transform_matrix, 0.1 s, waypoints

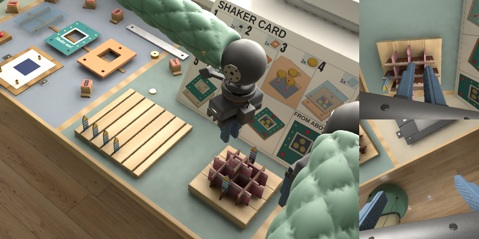R 634 -576 283, 0 0 -100, 0 -100 0, 110. L 757 -274 134, 0 0 -100, 100 -8 0, 16. Camera 223 -719 903, 45 52 -73, 79 -61 5
right matrix: 1.000 0.000 -0.002 0.634 0.000 -1.000 0.001 -0.576 -0.002 -0.001 -1.000 0.283; gripper: 0.110
left matrix: 0.075 0.997 0.003 0.757 0.997 -0.075 0.004 -0.274 0.004 0.003 -1.000 0.134; gripper: 0.016

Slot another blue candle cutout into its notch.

right matrix: 1.000 0.000 -0.001 0.634 0.000 -1.000 0.000 -0.577 -0.001 0.000 -1.000 0.283
left matrix: 0.377 0.926 0.000 0.712 0.926 -0.377 0.003 -0.227 0.003 -0.001 -1.000 0.134
